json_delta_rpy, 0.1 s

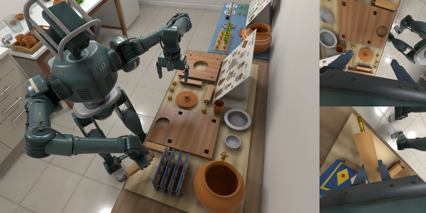R 473 -17 86, -6 10 -99, -100 7 7, 32. L 341 288 327, -1 0 -100, -85 -53 1, 110. Base. Camera 869 -126 955, -54 33 -78, 61 78 -9

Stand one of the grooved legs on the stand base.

{"right": {"position": {"x": -1.4, "y": 1.8, "z": 11.7}, "rotation": {"roll": 2.3, "pitch": 3.6, "yaw": -6.4}, "grip": 0.00}}
